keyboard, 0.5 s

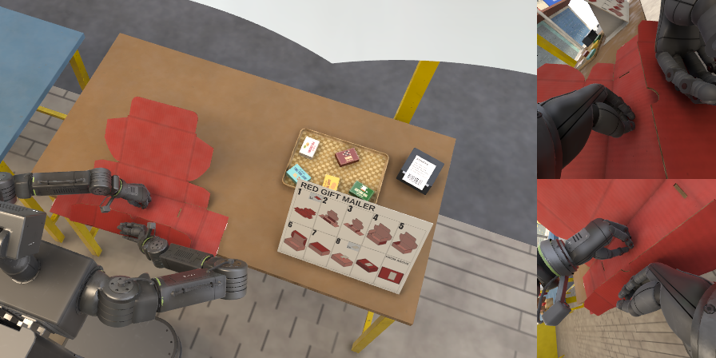R -407 1668 665, -96 6 27, 22 77 60, 5, tips 13 32 105, 18 46 105, 4 53 106, -11 47 102, -23 49 92. L -365 1718 764, 0 100 0, -99 0 -10, 1, tips 11 -33 104, 18 -46 105, 3 -46 105, -10 -47 102, -23 -49 91. Base. Camera 2533, 4 89 45, 100 -4 0

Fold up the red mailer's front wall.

R> a12 f1 s36 i19 e2 l5 middle -1 -6 0 L> z8 thumb 3 0 0 index 0 -1 1
